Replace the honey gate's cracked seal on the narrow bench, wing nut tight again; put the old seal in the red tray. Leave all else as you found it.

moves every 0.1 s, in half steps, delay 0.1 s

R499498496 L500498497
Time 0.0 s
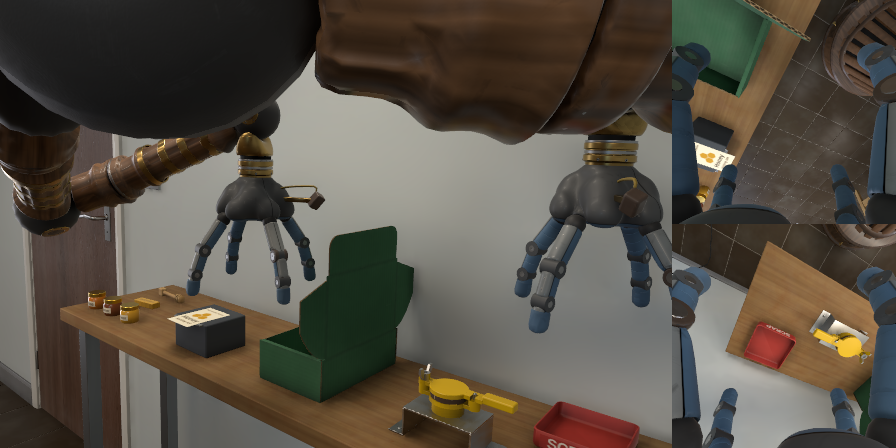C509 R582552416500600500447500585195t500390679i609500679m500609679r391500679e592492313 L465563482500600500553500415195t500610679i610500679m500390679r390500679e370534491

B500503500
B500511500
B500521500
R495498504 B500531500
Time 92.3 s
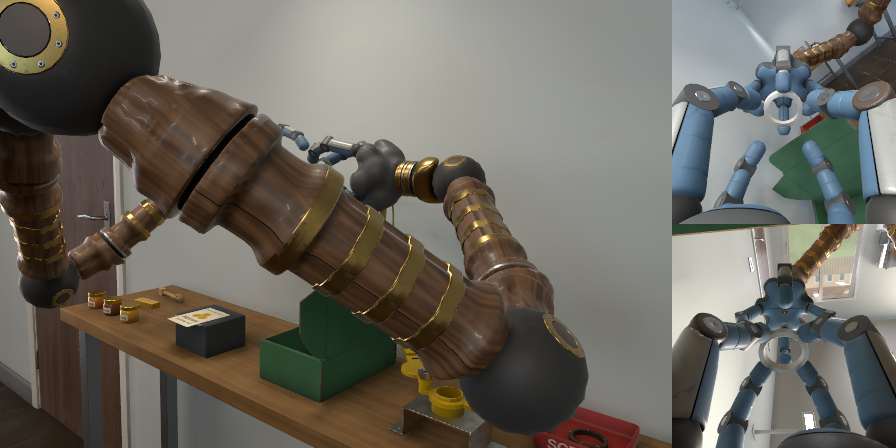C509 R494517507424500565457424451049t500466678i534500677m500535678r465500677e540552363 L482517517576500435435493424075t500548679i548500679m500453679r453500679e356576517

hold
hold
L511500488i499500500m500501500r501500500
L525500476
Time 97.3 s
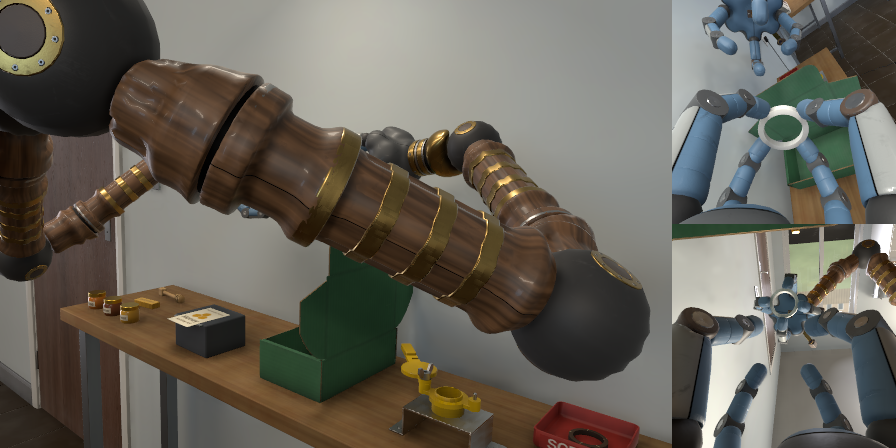C509 R500517502426525563443427462070t500455679i544500679m499545679r456500679e551533359 L469531527577538449452482414049t500533677i534500676m500464676r465500676e337562523

R509496489482500476500 L484558503515486540500
R508496488479498476500 L486560502515486540500e486458530
R508496488478498474500 L484560500515486540500e511478525
R508496491479498473500 L486558499517486541500e525488526
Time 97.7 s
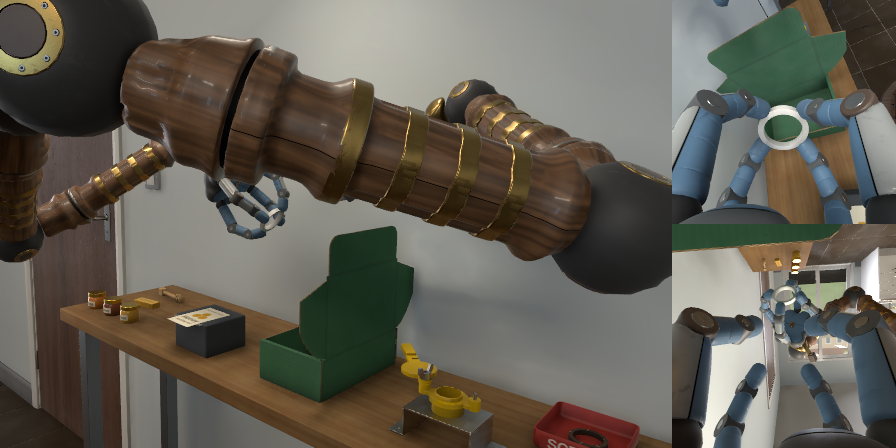C509 R502518500433548556430434472070t500455679i544500679m499545679r456500679e557514361 L465546528566565463468480408049t500533677i534500676m500464676r465500676e334555528

R508496491479498473500 L487558500517484541500e536492527
R508498491478498471500 L490560501517486541500e534482534
R508500491475500471500 L490560501515486540500
R508498491477500473500 L492560499515486540500
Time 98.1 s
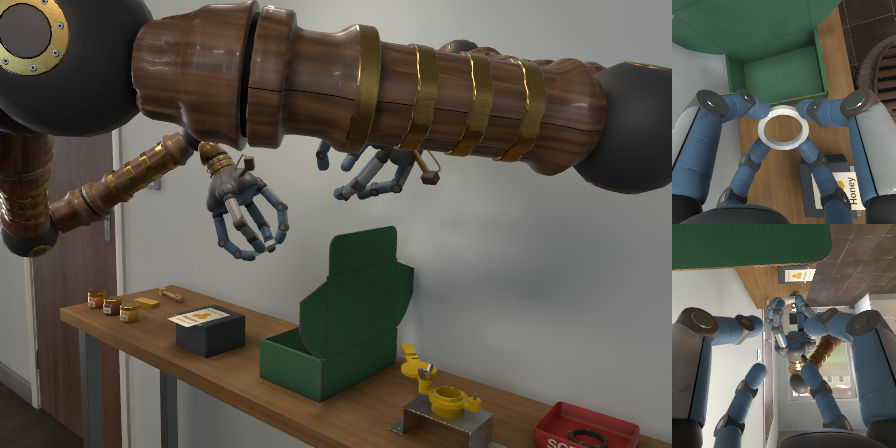C509 R504518499445570546418447482070t500455679i544500679m499545679r456500679e559493366 L462561530546586478485483403049t500533677i534500676m500464676r465500676e339551534

R505498490478498471500e494412539 L493562498514486538500
R507500489478498471500e490412540 L495562497514488535500
R508500491478498471500e485422544 L496564495513488534500
R508500491479498473500e482430544 L499564496513488531500
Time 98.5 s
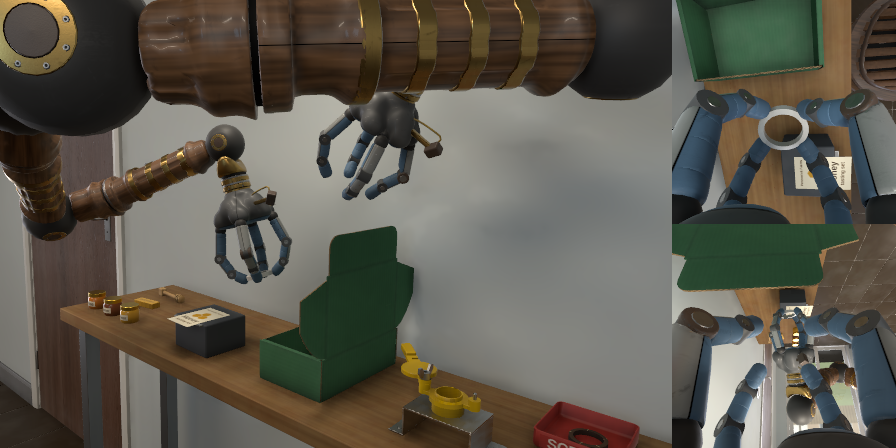C509 R507519497461586532408463488070t500455679i544500679m499545679r456500679e557474374 L460576530522597490498491400049t500533677i534500676m500464676r465500676e348545542

R506500492478500474500 L500564497512490529500
R506500492479500476500 L500562497511492525500
R506502492482498476500 L502564496510492521500
R506504492482498476500 L500564494506494513500
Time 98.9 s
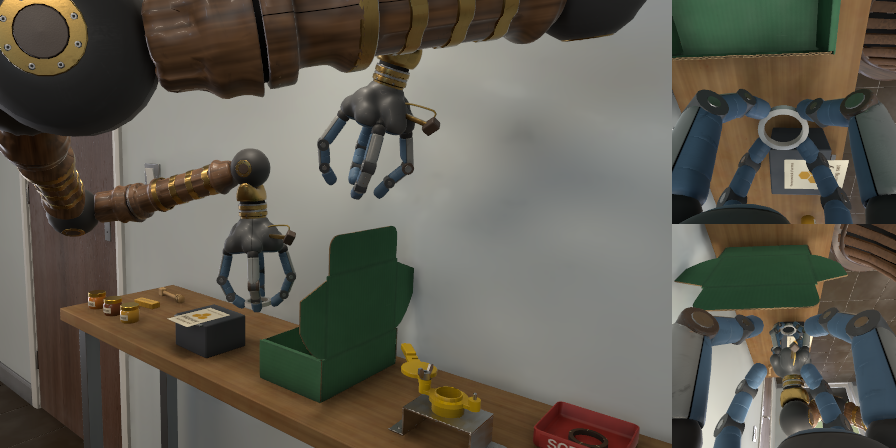C509 R509520495478596517402479492070t500455679i544500679m499545679r456500679e553462382 L460591531503600499507499400049t500533677i534500676m500464676r465500676e357544546

R505504490483498477500e474456543 L499562496502498506500i458501474m499545470r542502473
R505502490485500479500 L497556497
R506502492484500482500 L497546497
R506506492487500485500 L500524497
